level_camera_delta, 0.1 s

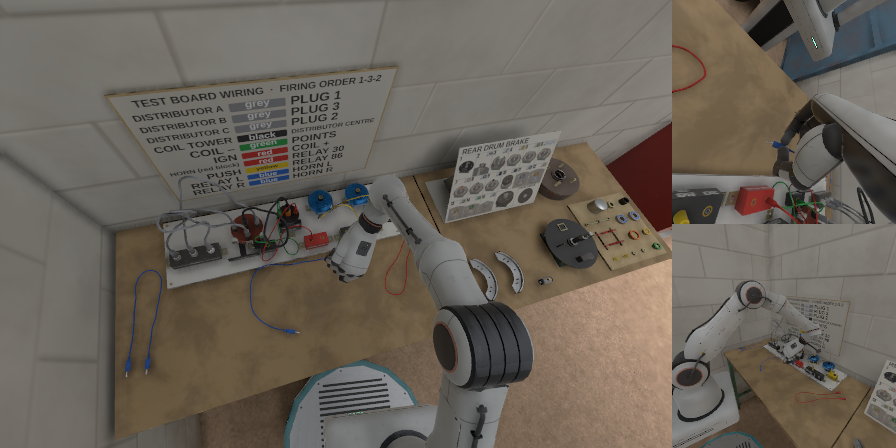R 103 880 302, -40 90 19, -11 16 -98, 0, tips 25 52 154, 26 77 157, 9 64 89, -14 61 79, -31 59 72. Base. Camera 989, 10 89 44, 99 -11 0

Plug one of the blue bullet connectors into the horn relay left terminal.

R540499534506518522501t501512494i502488493m500501499r499500500l501500500 B500500500
